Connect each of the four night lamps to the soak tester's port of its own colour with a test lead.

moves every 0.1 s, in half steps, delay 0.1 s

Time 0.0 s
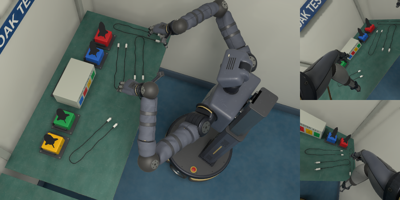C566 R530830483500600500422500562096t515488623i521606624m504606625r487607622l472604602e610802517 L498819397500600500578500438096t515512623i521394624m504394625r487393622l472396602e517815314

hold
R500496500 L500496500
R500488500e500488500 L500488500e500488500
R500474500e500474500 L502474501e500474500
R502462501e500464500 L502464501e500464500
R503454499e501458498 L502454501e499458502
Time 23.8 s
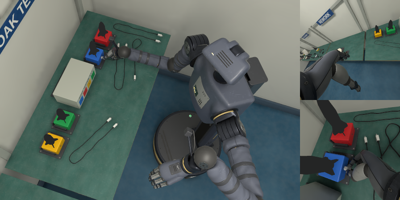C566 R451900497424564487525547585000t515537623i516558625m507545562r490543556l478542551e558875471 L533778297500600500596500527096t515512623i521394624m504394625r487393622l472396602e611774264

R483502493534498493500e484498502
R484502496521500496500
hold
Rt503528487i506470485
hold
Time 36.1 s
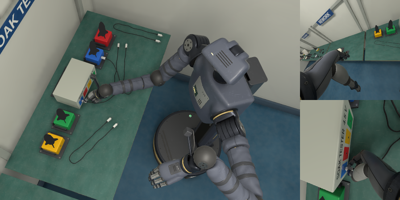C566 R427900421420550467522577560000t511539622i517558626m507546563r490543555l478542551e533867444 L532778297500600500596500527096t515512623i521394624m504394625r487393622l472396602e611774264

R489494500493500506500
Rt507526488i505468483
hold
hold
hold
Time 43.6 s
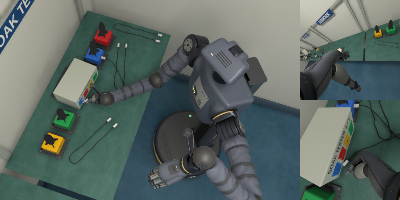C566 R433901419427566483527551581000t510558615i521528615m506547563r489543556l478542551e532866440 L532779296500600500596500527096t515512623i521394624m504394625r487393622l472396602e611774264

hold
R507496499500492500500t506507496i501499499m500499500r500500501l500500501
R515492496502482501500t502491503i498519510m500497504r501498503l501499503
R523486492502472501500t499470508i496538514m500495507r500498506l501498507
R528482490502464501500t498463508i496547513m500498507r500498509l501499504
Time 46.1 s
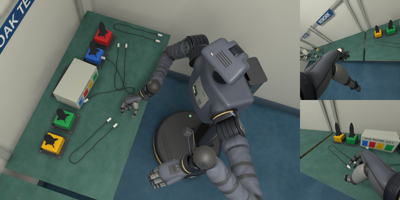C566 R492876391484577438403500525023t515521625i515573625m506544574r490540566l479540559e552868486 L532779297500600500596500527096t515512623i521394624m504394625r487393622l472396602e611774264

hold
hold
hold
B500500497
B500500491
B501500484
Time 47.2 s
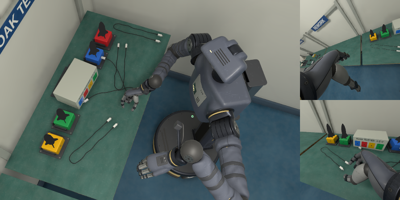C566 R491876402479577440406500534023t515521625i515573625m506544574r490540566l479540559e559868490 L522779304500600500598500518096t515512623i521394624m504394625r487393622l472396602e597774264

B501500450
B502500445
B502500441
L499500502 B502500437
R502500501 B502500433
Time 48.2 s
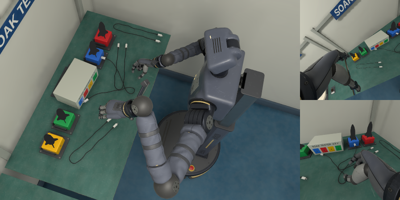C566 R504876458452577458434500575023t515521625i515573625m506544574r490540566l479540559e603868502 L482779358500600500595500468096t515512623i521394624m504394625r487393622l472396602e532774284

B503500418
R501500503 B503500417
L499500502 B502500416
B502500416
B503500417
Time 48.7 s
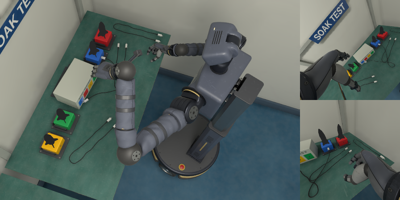C566 R525876488441577475461500592023t515521625i515573625m506544574r490540566l479540559e634868498 L473779400500600500580500440096t515512623i521394624m504394625r487393622l472396602e498774313

B503500419
B502500420
B502500422
R501498498 B502500424
B502500428
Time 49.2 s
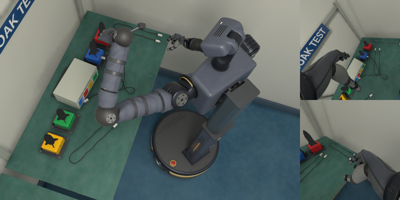C566 R554876508436577494491500600023t515521625i515573625m506544574r490540566l479540559e661868485 L478779440500600500557500418096t515512623i521394624m504394625r487393622l472396602e474774351

B502500431
L501500498 B503500435
B502500439
B502500443
B502500448
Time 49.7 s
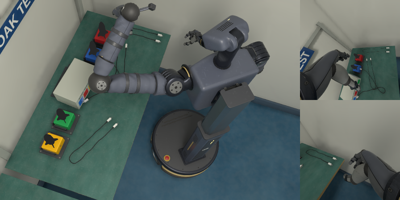C566 R581876518437577511517500599023t515521625i515573625m506544574r490540566l479540559e679868468 L490779471500600500535500406096t515512623i521394624m504394625r487393622l472396602e464774387

B502500453
R498500499 L498500499 B501500459
B501500464
B501500470
L499500497 B501500476
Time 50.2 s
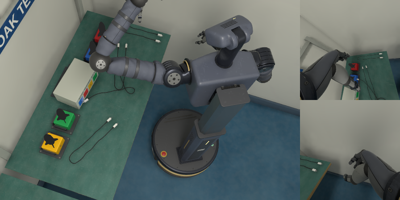C566 R599876520439577520532500595023t515521625i515573625m506544574r490540566l479540559e689868454 L502779488500600500520500402096t515512623i521394624m504394625r487393622l472396602e463774412

B500500482
R497500501 L499500497 B500500488
B500500495
hold
hold
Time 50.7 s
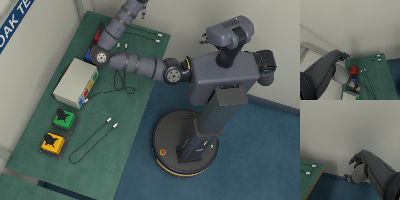C566 R605876521440577524538500593023t515521625i515573625m506544574r490540566l479540559e691868449 L507779494500600500514500401096t515512623i521394624m504394625r487393622l472396602e463774421

hold
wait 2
Li499500500m500510500r500504501
Li497500500m500534493r500524499l501512505
Li495500500m501555471r501558481l504543504
Li495500500m502549457r502559455l507563480
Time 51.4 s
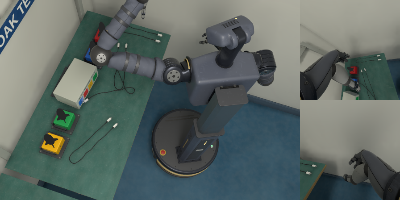C566 R605876521440577524538500593023t515521625i515573625m506544574r490540566l479540559e691868449 L506779494500600500514500401091t515512623i519394624m504418622r487410622l473403606e463774420

Lm502526462r503537450l506549456
Lr501511468l502522458
Lm500502493r501501489l500502477
Lm500500495l500499494
Lm500500496r500499496l501499496
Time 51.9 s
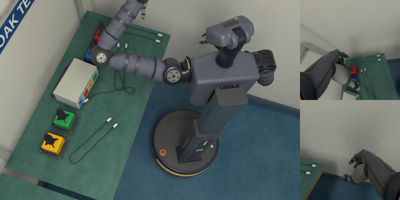C566 R605876521440577524538500593023t515521625i515573625m506544574r490540566l479540559e691868449 L506779494500600500514500401071t515512623i515395624m506457578r490461570l478462563e463774420

hold
Lr500500498
Lr500500499
Lr500500499
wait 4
L501500503
L501500507500502500500
L505502513498504499500
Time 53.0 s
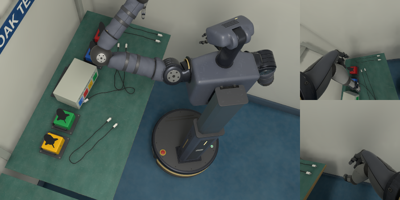C566 R605876521440577524538500593023t515521625i515573625m506544574r490540566l479540559e691868449 L507779494500600500514500401072t515512623i515395624m506456575r490460566l479461560e463774421

L507504520498508499500
L508506527498510499500e501502522
L510508533496510498500e503502529
L513510540497512497500e504500532
L515514546497514497500e505502535
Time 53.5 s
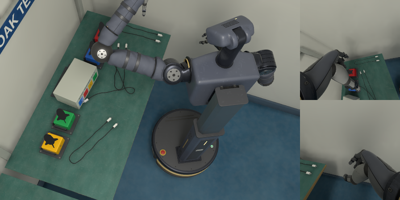C566 R605876521440577524538500593023t515521625i515573625m506544574r490540566l479540559e691868449 L508780500501600498507497400072t515512623i515395624m506456575r490460566l479461560e464773426

L518520549496516494500e507506540
L520524554497518492500e507512544
L524530560497518492500e507516549
L525538563498518490500e510520552
L526544566498520488500e511532555
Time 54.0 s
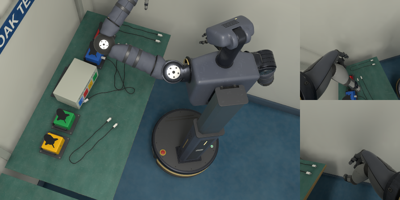C566 R605876521440577524538500593023t515521625i515573625m506544574r490540566l479540559e691868449 L513785513505600494492494400072t515512623i515395624m506456575r490460566l479461560e466775438

L528552566497520486500e513538556
L530560567497518486500e516542555
L531568565498516484500e516554550
L530576563497514481500e517560546
L529582560498514480500e519566543
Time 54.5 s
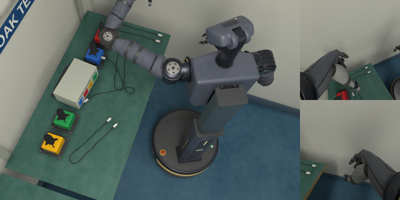C566 R605876521440577524538500593023t515521625i515573625m506544574r490540566l479540559e691868449 L522801533517598488472493404072t515512623i515395624m506456575r490460566l479461560e470787453

L527588555499512478500e520572535
L525596548499508478500e521574528
L523600543498504480500e525582524
L519602536498502480500e524580515
L516606529498500480500e524578506
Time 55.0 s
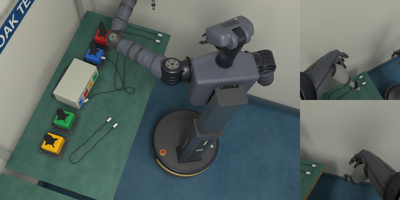C566 R605876521440577524538500593023t515521625i515573625m506544574r490540566l479540559e691868449 L530824546534593483462497408072t515512623i515395624m506456575r490460566l479461560e476807463

L516606520497498481500e524576499
L512606512496496483500e524572495
L510602507496494485500e524568491
L508596501496494485500e523562488
L505588498497494488500e522554485
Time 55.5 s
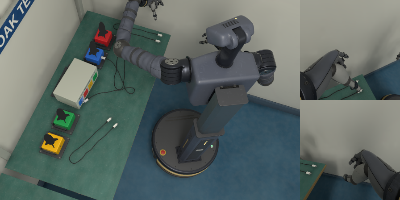C566 R605876521440577524538500593023t515521625i515573625m506544574r490540566l479540559e691868449 L535856553551583481463501407072t515512623i515395624m506456575r490460566l479461560e483827463

L504578495495494491500e519546486
L503566493496494494500e515538485
L504554491498494495500e513532486
L501542492498496495500
L501528494
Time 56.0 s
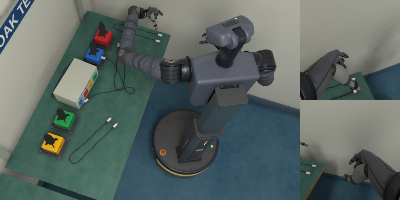C566 R605876521440577524538500593023t515521625i515573625m506544574r490540566l479540559e691868449 L536876551560578481469500405072t515512623i515395624m506456575r490460566l479461560e488839459

L501514498498498499500
hold
hold
hold
hold
hold
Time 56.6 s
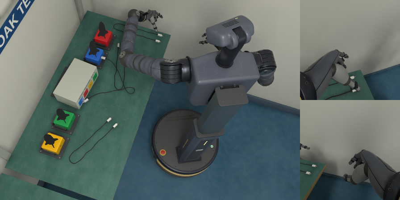C566 R605876521440577524538500593023t515521625i515573625m506544574r490540566l479540559e691868449 L537880550561577480470500405072t515512623i515395624m506456575r490460566l479461560e489841459

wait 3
L500526500t500498500i500504501
L500554500t500490502i500516502
L501574498501500498500t500487501i500517501
L500580500t500485500i500513500
L502572501502500501500t500489500i500511500
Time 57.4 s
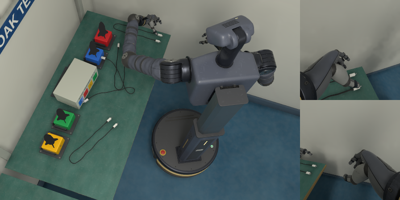C566 R605876521440577524538500593023t515521625i515573625m506544574r490540566l479540559e691868449 L536893550562576481470500405052t515501625i515411625m506456575r490460566l479461560e493845459

L502554501t500488500i500513500
L501530498t500486500i500512500
Lt500488500i500505500
Lt500498500i500504500
Lt501485497i502519496m500500498r500500498l500500498
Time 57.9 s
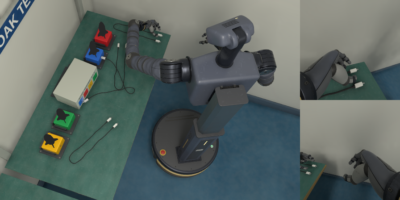C566 R605876521440577524538500593023t515521625i515573625m506544574r490540566l479540559e691868449 L537902550561577481470501405027t515482624i515425625m506456575r490460566l479461560e498849460

L500500500t500498500i500502500m500500499r500500499l500499500
Lt501488498i501509498m500500499l500500499
Lt499504501i499491502m500500501r500500501l500500501
hold
L500502500t499501501i499500501
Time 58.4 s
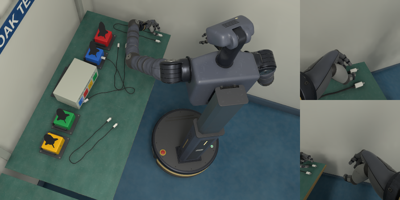C566 R605876521440577524538500593023t515521625i515573625m506544574r490540566l479540559e691868449 L537902550561577481470501405016t516475624i516432625m506457574r490460566l479461559e498849460

L503510503t500496500
L507520505500498500500t500495500
L510524507t500495499i500504499
L508526506498498499500t501487497i502513497m500500498r500499498l500500498
L505520504t500498500i500503500m500500501r500499500l501500500
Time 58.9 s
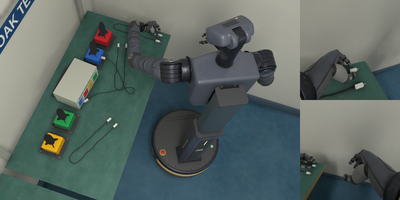C566 R605876521440577524538500593023t515521625i515573625m506544574r490540566l479540559e691868449 L538907552562576481471500404011t515472624i515435625m506457574r490460566l479461559e501850462

L502512501t501492498i501508498m500500498r500500498l500500499
Lt499506502i498493502m500500501r500500501l500500501
Lt498507502i499493501l500500501
L501504498t498508502i499491502
Lt498507501i499492501
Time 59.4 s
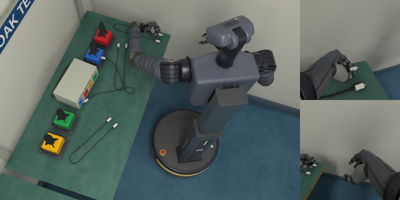C566 R605876520440577524538500593023t515521625i515573625m506544574r490540566l479540559e691868449 L538908552562576482471500404007t516469624i516437625m506457574r490459566l479461559e503850463

Lt498499501i499501501
L502504501499498502500t499496500i500503500
L505502504t499495500i500504500
Lt499494500i501506500
Lt499495500
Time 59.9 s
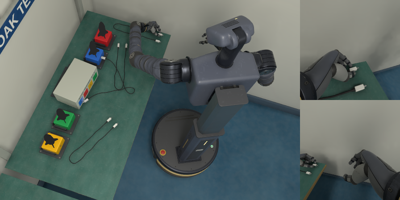C566 R605876521440577524538500593023t515521625i515573625m506544574r490540566l479540559e691868449 L539908553562577482472500404005t516468625i516438625m506457574r490459566l479461560e503850463

Lt498495500i500505500
Li500505500
Lt500487495i502513495m500500499r500500499l500500499
L504502500t501476490i504523489m500500497r500500497l500500497
L520488493t503467484i506531483l501500497
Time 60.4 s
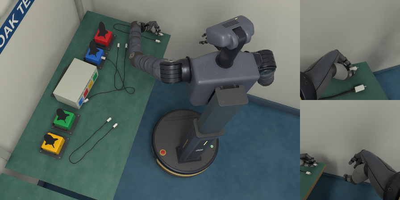C566 R605876521440577524538500593023t515521625i515573625m506544574r490540566l479540559e691868449 L539908553562577482472500404000t516465625i516443626m506457574r490459565l479461559e503850463

L540470487t502471487i504527486m500500497r500500497
L561468480t504480492i501520491m500500497r500500497l501499498e476504475
L570478473500496500500t505486495i501514494m500500497l501499498e481506474
L548482464497484501500t506486495i502514495m500500497r500500497l500500498
L513480455496472500500m500500497r500500497l500500498
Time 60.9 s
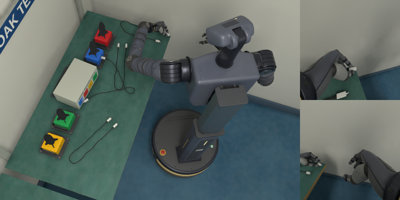C566 R605876521440577524538500593023t515521625i515573625m506544574r490540566l479540559e691868449 L553902548562577484475499403000t515464624i516443625m506456569r490459561l479460555e499851458

L475480446494458498500t504483494i503515494m500500497l500500498
L451478442493448497500t502485495i503514494m500500497r500499497l500499498
L442476438493446497500t502484494i503516493m500500497l500499498
L443476441493446497500t502481493i503519492m500499498
L442478443492446499500t502478491i503522490m500499498r499499499l500499499
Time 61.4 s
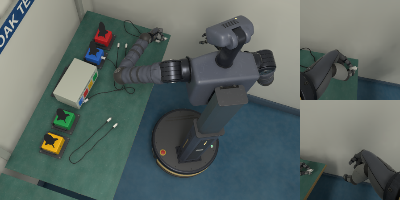C566 R605876521440577524537500593023t515521625i515573625m506544574r490540566l479540559e691868449 L543896533564576507519494402000t517464624i517443625m507456564r490459557l479459552e483849436

L440480442492444499500t503475489i503525488e496514407
L436488440493444495500t504472488i502528486r499499499
L432496436495444496500t506470486i505530484r500499499
L430500435497444497500
L431504433500442496500
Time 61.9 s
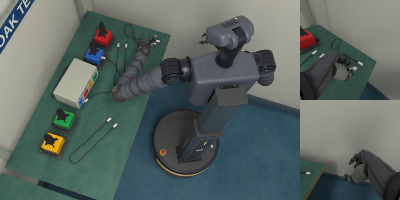C566 R605876521440577524538500593023t515521625i515573625m506544574r490540566l479540559e691868449 L525892517555576535565488425000t516463624i516443625m507455562r490458556l478458551e481851410

L431506433500442496500
L431504433497442497500
L431504433497442497500
L431506433498442495500e558516436
L431508433498442495500e558516445
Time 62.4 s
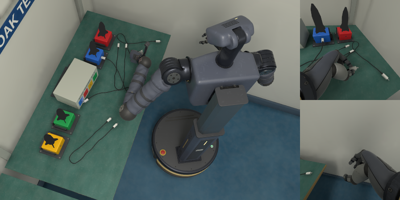C566 R605876521440577524538500593023t515521625i515573625m506544574r490540566l479540559e691868449 L506892500532574559594484469000t516463624i516443625m507455562r490457556l478458551e493855386

L432508434497442497500e558518455
L432508434498442495500e559520464
L432506434500442496500e557520474
L432506434498442495500e553520483
L433506437498442495500e548520494
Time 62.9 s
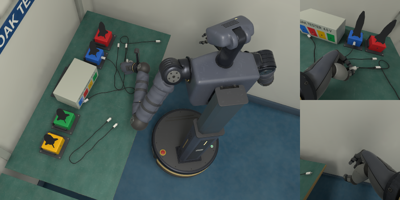C566 R605876521440577524538500593023t515521625i515573625m506544574r490540566l479540559e691868449 L486893482500573569596480521000t517463624i516443625m507455562r490457556l478458551e507859374

L433508437498442495500e542522503
L433506437498444495500e537522511
L435504439498444495500e529522519
L436506442500444496500e522524529
L436510455500444496500e513530545
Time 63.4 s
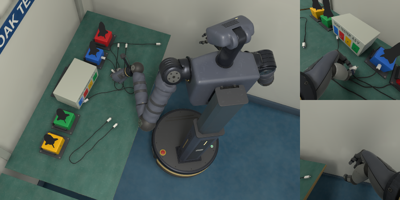C566 R605876521440577524538500593023t515521625i515573625m506544574r490540566l479540559e691868449 L466893464469574560571476567000t518463624i516443625m507455562r490457556l478458551e518864375

L440514472499444497500t502473488i505527487e503532564
L449518493498450499500t502470486i506530485
L459520511498458499500t501477490i505524489e505532585
L469516513498468499500t501476490i505525488e518530580
L481510509500480500500t500479491i504522490e523522562
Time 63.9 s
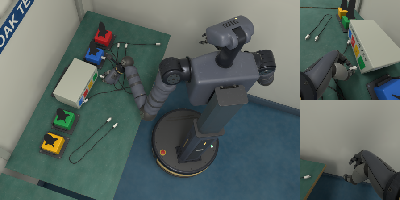C566 R605876521440577524538500593023t515521625i515573625m506544574r490540566l479540559e691868449 L451898460447575539533475591000t518463624i516443625m507455562r490457556l478458551e520872393

L491506505500490500500t500486495i503515494r500499499e514512532
Lt499487496
Lr500499500
Lt500486495
hold
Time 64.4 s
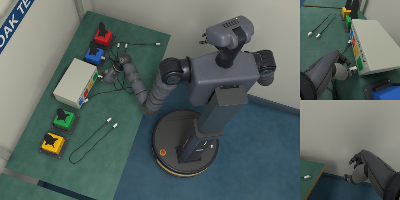C566 R605876521440577524538500593023t515521625i515573625m506544574r490540566l479540559e691868449 L449899460444575536527476593001t517465625i517443625m507455562r490457556l478458551e523875401

hold
hold
L496496494499500497500
L492494488498502495500
L492496488498502495500
L493498491500502496500
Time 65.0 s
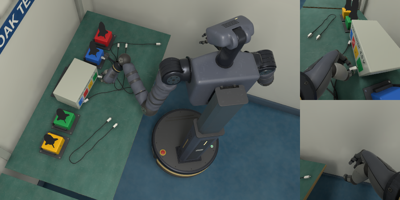C566 R605876521440577524538500593023t515521625i515573625m506544574r490540566l479540559e691868449 L448898460445576535527476593000t517465624i517443625m507455562r490456556l478458551e522875400

L496498494
hold
L497500501503500499500
L493500501508500497500
L489500500518500494500
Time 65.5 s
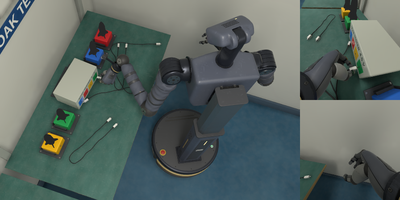C566 R605876521440577524538500593023t515521625i515573625m506544574r490540566l479540559e691868449 L447898458448577537527474593000t517465624i517443625m507455562r490456556l478458551e521874400

L490502498525500491500
L491502496530500491500t502484494i502516494
L490502498529500493500t503480493i502519493
L491502501518500494500t504477491i503522490e504498491
L492500503t505475489i505525488
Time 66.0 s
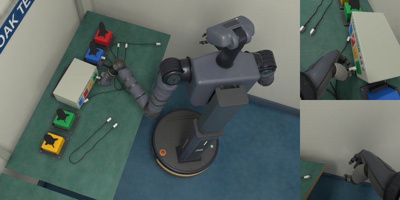C566 R606876520440577524538500593023t515521625i515573625m506544574r490540566l479540559e691868449 L445898458453571553524452585000t515464624i516443625m507455562r490456556l478458551e526875398

L492500503502500501500t506473488i506528486
Lt506470486i504531483
hold
hold
L490500502515500496500t507470486
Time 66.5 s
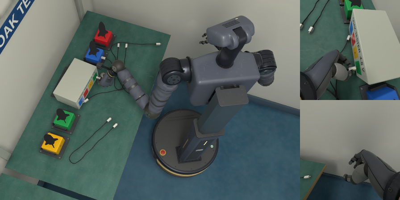C566 R605876521440577524538500593023t515521625i515573625m506544574r490540566l479540559e691868449 L445898458454570555524450583000t515463624i516443625m507455562r490456556l478458551e525875397

L487500501530500491500
L485500500534500491500
L484502502532500492500
L485500509506500501500
L487498514479500508500e474498511
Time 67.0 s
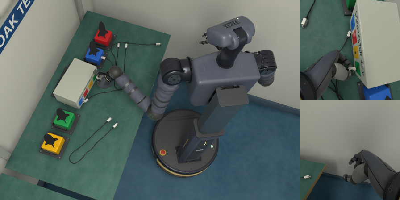C566 R606876520440577524538500593023t515521625i515573625m506544574r490540566l479540559e691868449 L445898457459560568520433571000t515463624i516443625m507455562r490456556l478458551e530875395

L488496519469500513500e463496515
L487496521466500514500
L485498520466500514500t505470486
L489500515466500514500
L495498511467500512500
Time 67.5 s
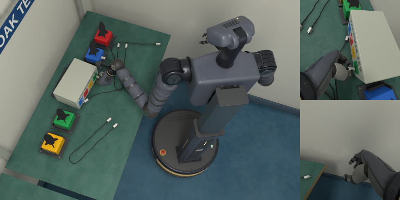C566 R605876521440577524538500593023t515521625i515573625m506544574r490540566l479540559e691868449 L443898459453571552524454585000t514463624i516443625m507455562r490456556l478458551e523874399

L496496509469500511500
L496498505494500504500
L494502499520500493500e508500486
L492502494533500490500
L492502494537500490500
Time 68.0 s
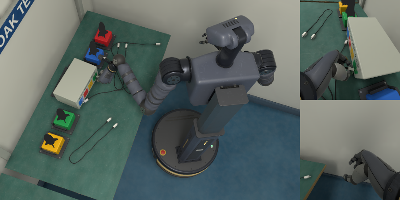C566 R605876521440577524538500593023t515521625i515573625m506544574r490540566l479540559e691868449 L443898460451575544526465590000t509462623i517443625m507455562r490456556l478458551e520874401

L491502496537500490500
L493500497532500492500
L494500499519500495500
L495498502509500499500
hold
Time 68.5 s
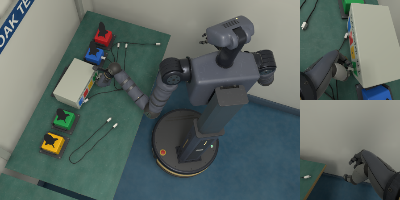C566 R605876521440577524538500593023t515521625i515573625m506544574r490540566l479540559e691868449 L442898459457565563522440577000t508462623i517444625m507455562r490456556l478458551e526875397

hold
L496498509490500504500e482498506
L494496515479500508500e472496514
L490496518474500511500e472496521
L490498518474500511500e474496521
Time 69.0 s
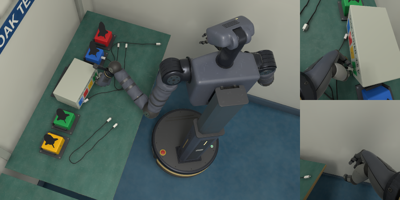C566 R605876520440577524538500593023t515521625i515573625m506544574r490540566l479540559e691868449 L442898459456568559523445581000t506461623i517444625m507455562r490456556l478458551e523874398

L491500516475500509500e474496519
L491502516475500509500e476496520
L492502514476500511500e476496520
L491502516478500510500
L490500513486500507500
